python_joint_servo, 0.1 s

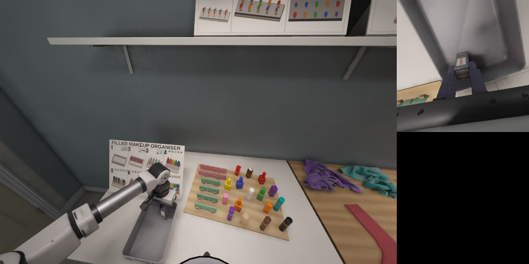R joints -94 87 103 127 98 88 158, 536 196 76, -12 3 -99, 20 98 0, 22. Torso joints 684. Base. Camera 258 9 713, 82 8 -57, 10 -99 0
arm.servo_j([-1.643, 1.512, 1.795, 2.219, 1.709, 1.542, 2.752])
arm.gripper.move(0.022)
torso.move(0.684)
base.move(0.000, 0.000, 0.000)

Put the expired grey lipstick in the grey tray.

arm.servo_j([-1.636, 1.511, 1.808, 2.214, 1.718, 1.538, 2.748])
arm.gripper.move(0.000)
